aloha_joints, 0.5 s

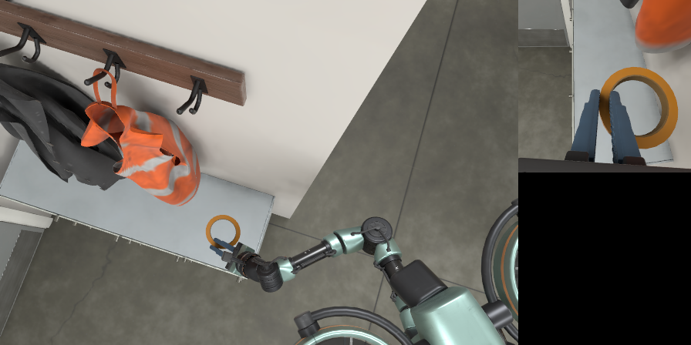R joints 16 64 -90 106 25 -71 -123, 509 351 281, 61 40 -68, 58 -82 3, 12. Torso joints 534. Camera 397 261 1689, 17 -9 -98, -45 -89 0
[0.280, 1.110, -1.565, 1.858, 0.440, -1.242, -2.150, 0.15, 0.534]

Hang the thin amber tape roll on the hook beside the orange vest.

[0.255, 1.178, -1.487, 1.887, 0.514, -1.313, -2.157, 0.00, 0.534]
